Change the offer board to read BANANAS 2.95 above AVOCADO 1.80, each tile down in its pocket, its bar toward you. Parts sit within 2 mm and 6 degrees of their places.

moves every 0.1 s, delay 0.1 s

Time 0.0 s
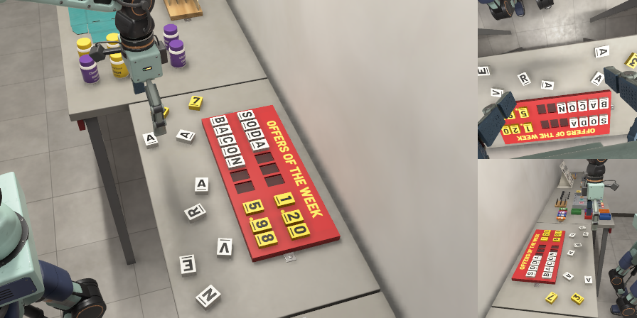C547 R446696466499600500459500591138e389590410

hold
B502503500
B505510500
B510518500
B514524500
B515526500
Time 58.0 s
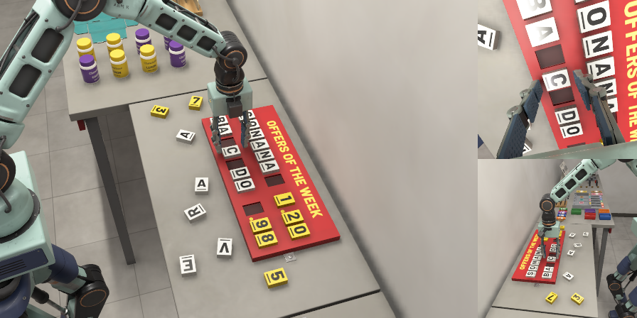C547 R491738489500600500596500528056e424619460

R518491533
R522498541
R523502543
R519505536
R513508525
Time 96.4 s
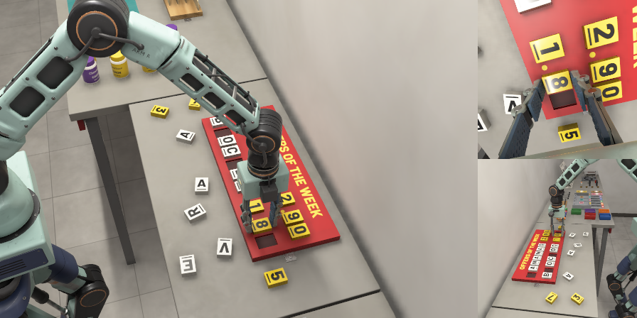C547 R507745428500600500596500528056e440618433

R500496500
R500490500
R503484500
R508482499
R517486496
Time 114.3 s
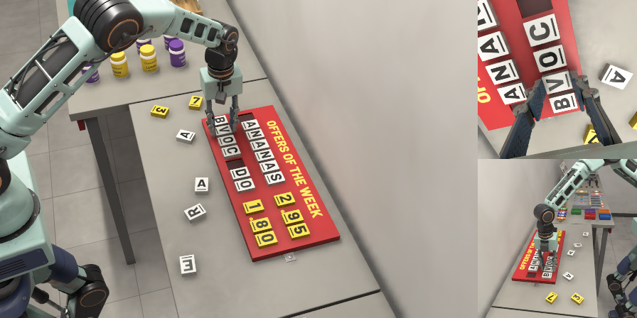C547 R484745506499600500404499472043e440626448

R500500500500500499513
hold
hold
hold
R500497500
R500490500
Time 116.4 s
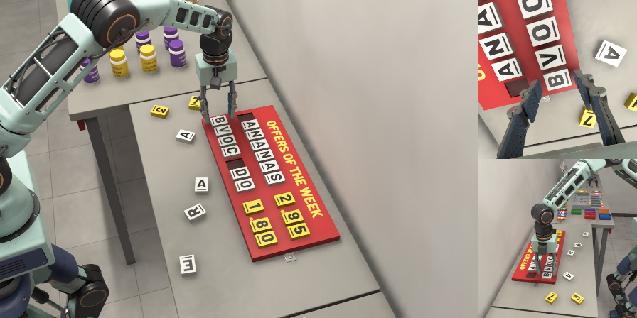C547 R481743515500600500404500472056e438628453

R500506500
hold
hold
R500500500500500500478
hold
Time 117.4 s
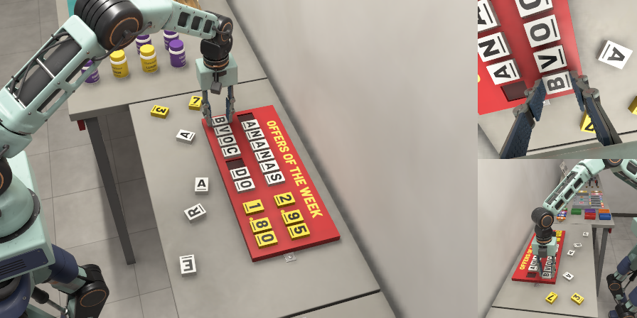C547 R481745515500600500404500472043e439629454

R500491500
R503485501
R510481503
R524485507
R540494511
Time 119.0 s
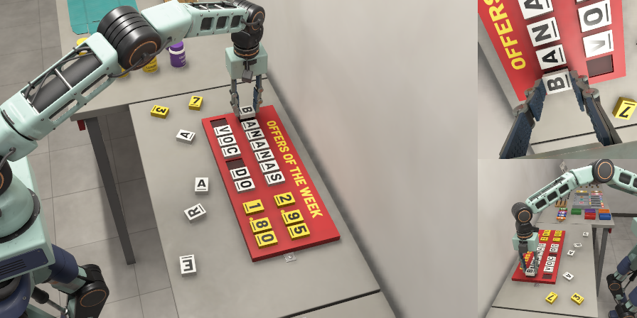C547 R500742521500600500404500472043e445644458

R500507500
R500505500
R500505500
hold
hold
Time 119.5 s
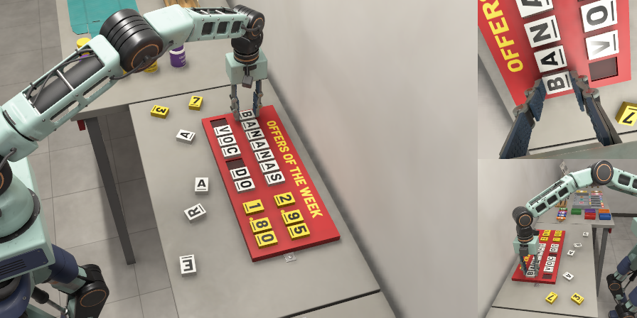C547 R500745521500600500404500471043e445645459

R500501500500500500513
hold
hold
hold
R500498500
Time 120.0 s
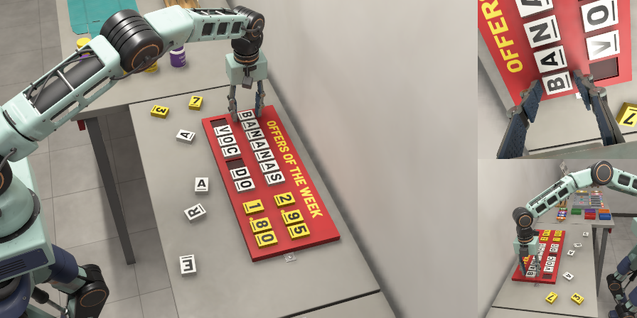C547 R500745521500600500404500471056e445645459

R500493500
R499486500
R494482498500503500500
R488481496500506500500
R478486491500510500500
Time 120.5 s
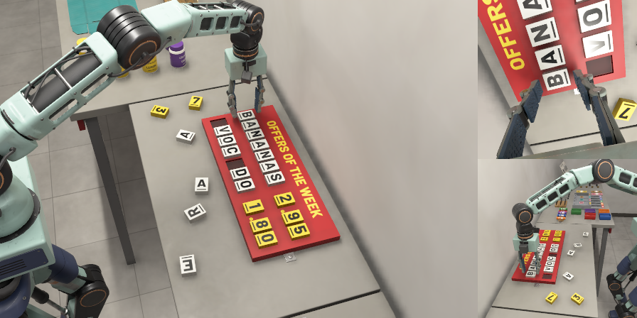C547 R498738520500600500403500475056e443639457

R468493487500514501500
R461497484500518501500
R456498482500520500500
R454500482500520500500
R454502482500520501500
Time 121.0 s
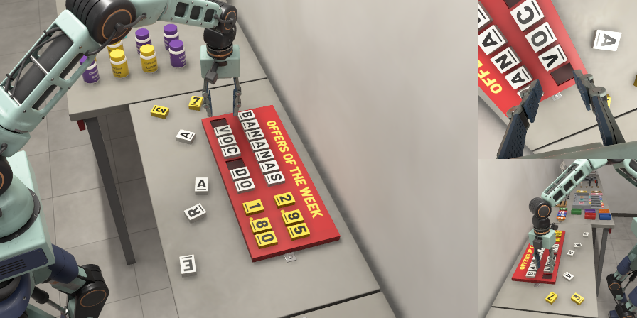C547 R479736512501600501400501504056e431619451

R459505483500519501500
R463507485499516501500
R474511490499511501500
R485513494500507501500
R493510497
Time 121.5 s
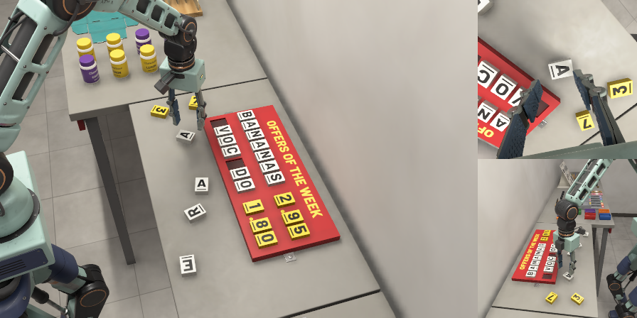C547 R460741504501600500406500534056e423611450

hold
hold
hold
R499506500
R499513500
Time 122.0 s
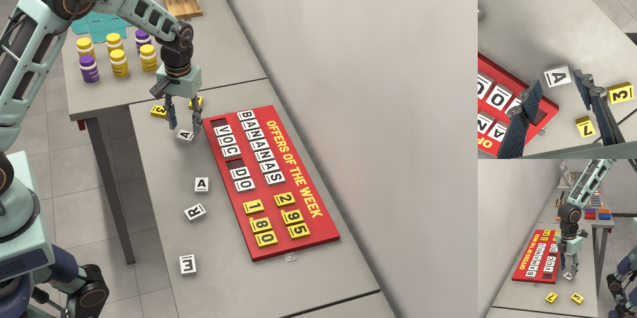C547 R459742504500600500406500534056e423612451

R499515500
R500512500500500500478
R500507499
hold
R500500500
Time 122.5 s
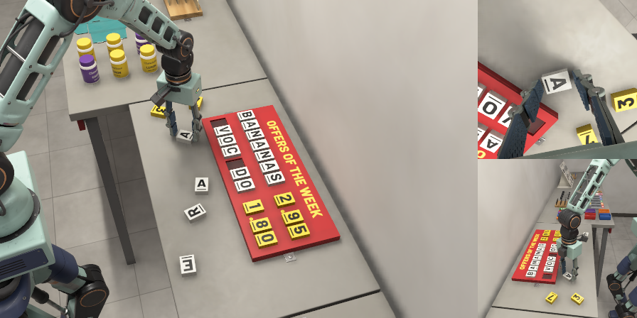C547 R458748504500600500406500534043e425614453

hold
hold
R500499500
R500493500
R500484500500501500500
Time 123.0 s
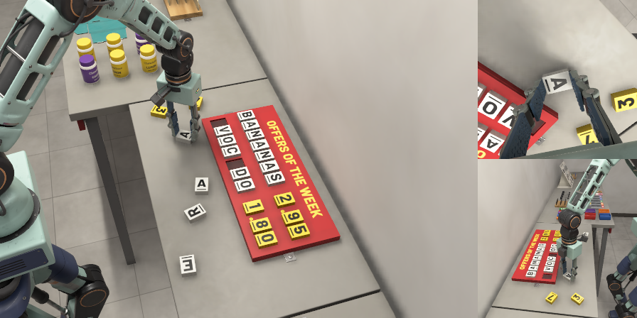C547 R458747504500600500406500534043e425614452

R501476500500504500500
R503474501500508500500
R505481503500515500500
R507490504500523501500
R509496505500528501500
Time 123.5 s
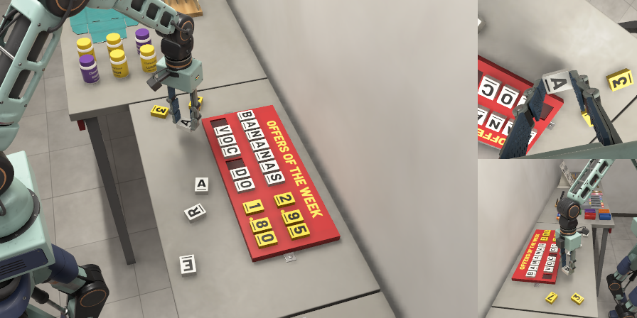C547 R461736505500600500416500554044e421610450

R510498505500531500500
R510499505500532499500
R510500505500533499500
R510500505501533500500
R510500505501533500500
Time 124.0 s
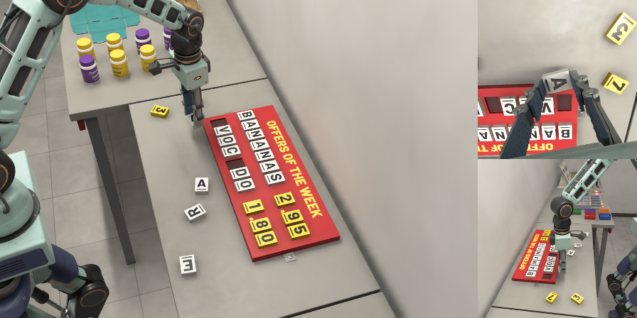C547 R467736508500600500468500595043e419612455

R511499506501532500500
R511500506500532500500
R510500505500533500500
R510500505500532499500
R510500505501533499500
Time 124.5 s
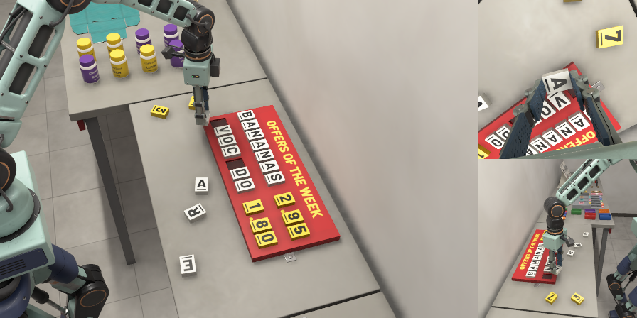C547 R472736511500600500523500597043e418616461

R510500505501533500500
R511500505500533500500
R511500505500533500500
R510501505500532500500
R510502505501532499500
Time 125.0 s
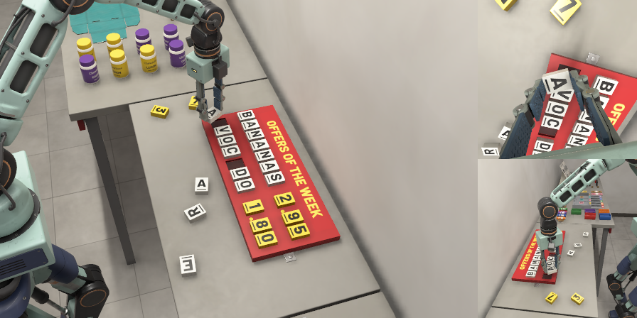C547 R477736513500600500576500565043e418621467

R509504505501530499500
R508506504501526500500
R506509503500518500500
R504512501500511500500
R502508501500505499500
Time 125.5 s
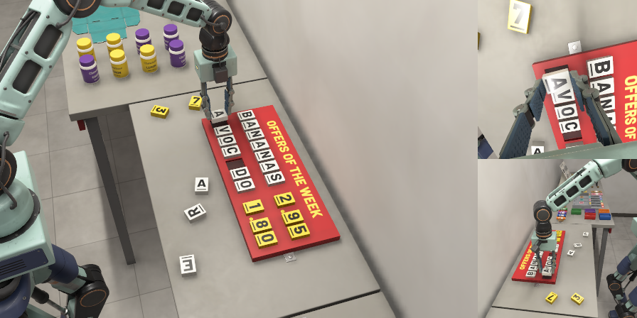C547 R481740515500600500596500529043e419626471

hold
R500500500500500500500
hold
R500501500
R499504500
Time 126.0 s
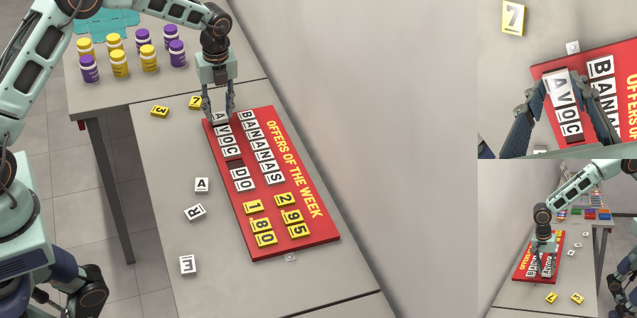C547 R481741515500600500596500528043e419626472

R499508500
R499508500
R500507500
R500505500
R500505500
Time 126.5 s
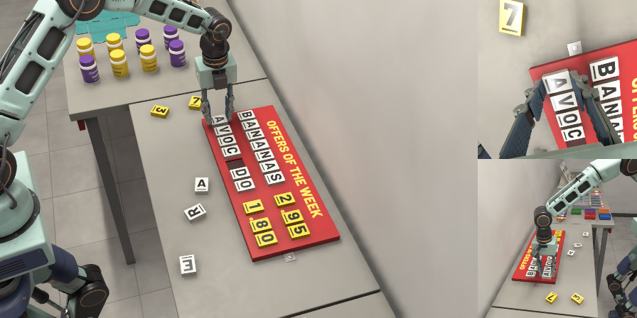C547 R481745515500600500596500528043e419628472

hold
hold
R500501500500500500513
hold
hold
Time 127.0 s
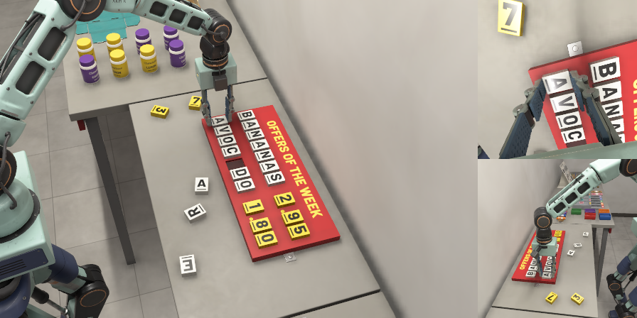C547 R481745515500600500596500528051e420628473

hold
R500499500
R500493500
R500486499500499500500
R499481495500496500500
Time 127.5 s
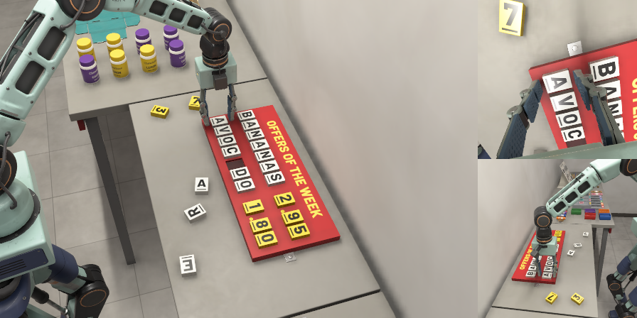C547 R481742515500600500596500529056e419627472

R498480488500492501500
R496485476500484501500
R494492465500477500500
R492497457499472500500
R492499453499468500500
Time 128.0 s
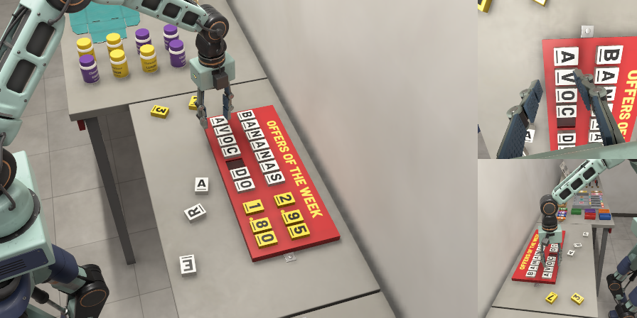C547 R479736501500600500581499559056e418615461

R492500450499466500500
R492500450499467501500
R491501452499467501500
R491503453499467501500
R492505455499469500500
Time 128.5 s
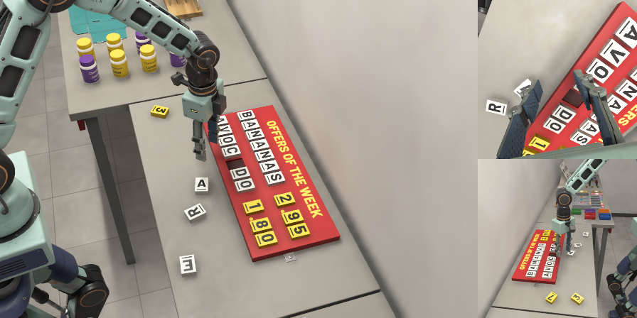C547 R474736474500600500530500595056e418605444

R494508461499474500500
R495512472499481501500
R497514483499488501500
R499510493
R500504498500499500500
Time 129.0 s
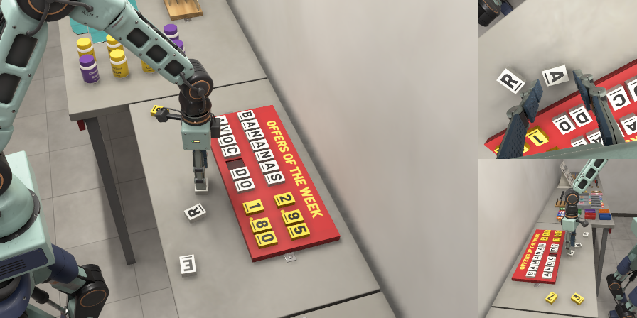C547 R472742461500600500499500600056e421604437

hold
hold
R499507500
R499513499
R499515499
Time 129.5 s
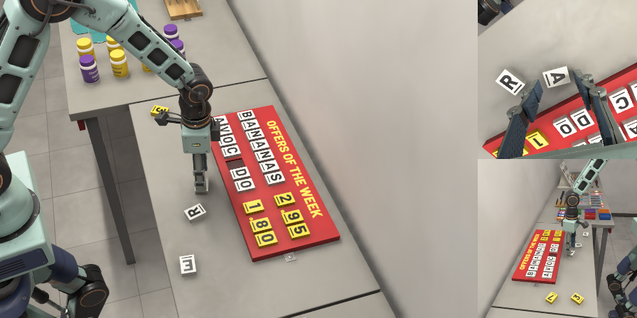C547 R471745461500600500500500600056e422605438

R500512500500499500478
R500508500
hold
R500500500
hold
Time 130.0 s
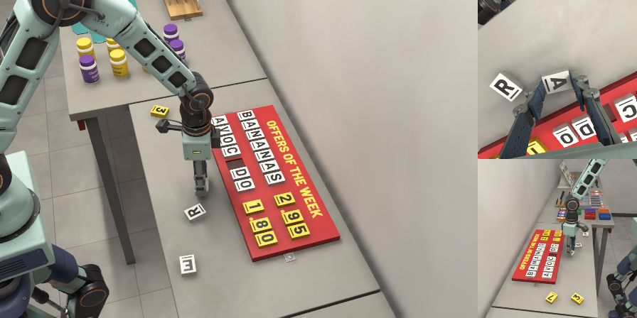C547 R471748461500600500499500600043e425607439

hold
R500498500
R500492500
R500484500500501500500
R502477502500504500500
R505474504500509500500
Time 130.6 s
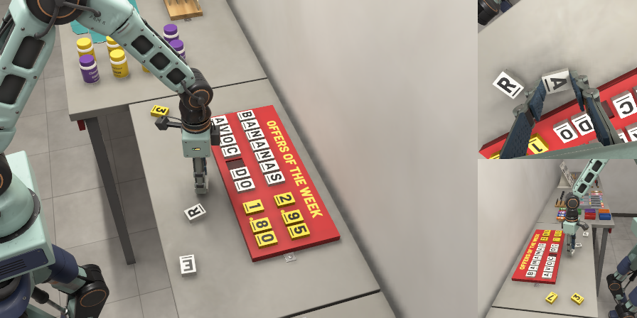C547 R471743461500600500500500600043e421604437

R509480507500516500500
R513489510500523500500
R517496513500529500500
R519498515500532500500
R518500515500533500500
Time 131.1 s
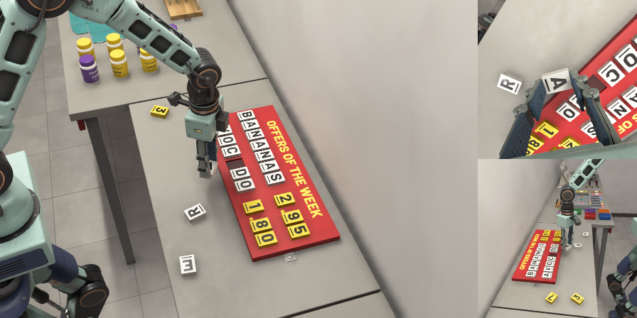C547 R479736467499600500545500589043e420606442

R519500514501533499500
R519501515501533499500
R518502515501533499500e508513514
R517504514500531500500
R515506511500527500500
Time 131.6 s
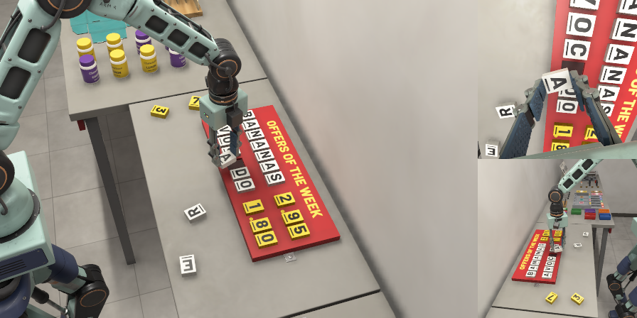C547 R489737475500600500588500547043e424613451

R511509508500519499500
R507511505500511499500
R503508503501505499500
hold
R500499499500500500500
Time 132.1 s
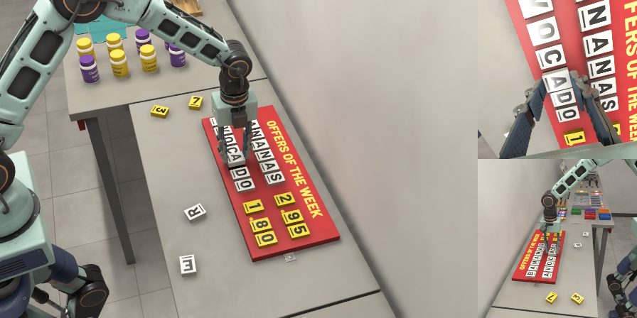C547 R493741477500600500596499528043e426617455

hold
hold
R500503499
R499506499
R499507499
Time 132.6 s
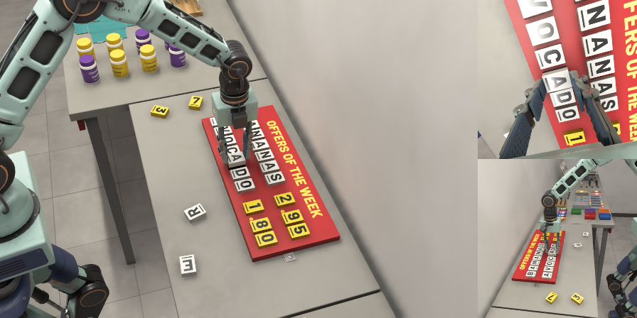C547 R492741477500600500596500528043e427617455

R500506500
R500505500
R500505500
hold
hold
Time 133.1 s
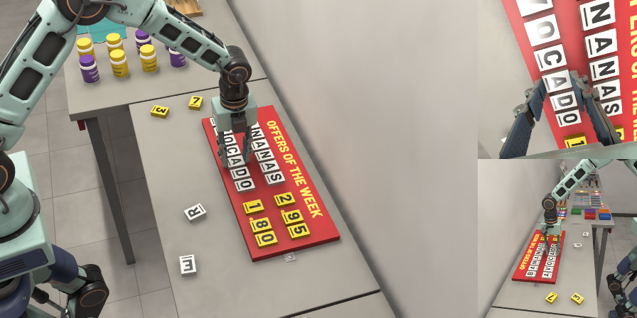C547 R492744477500600500596500528043e427619455

R500501499500500500513
hold
hold
R500500501
R500499501
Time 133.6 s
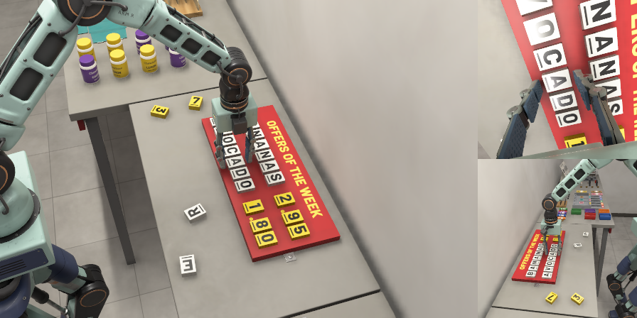C547 R492744477500600500596500528056e428619455

R500493500
R500487500
R499484500
R498483500
R494475499
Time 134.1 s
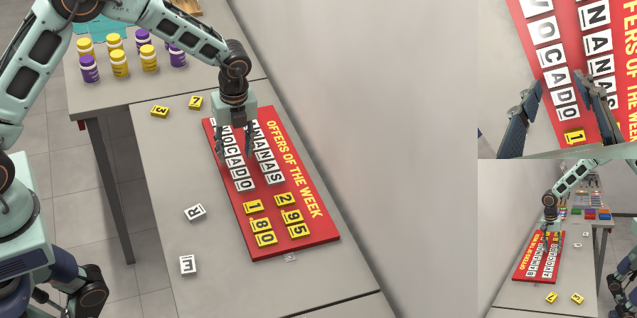C547 R492737477500600500596500528056e425615454

R487465499
R477460499
R469459500
R463463498
R459467498
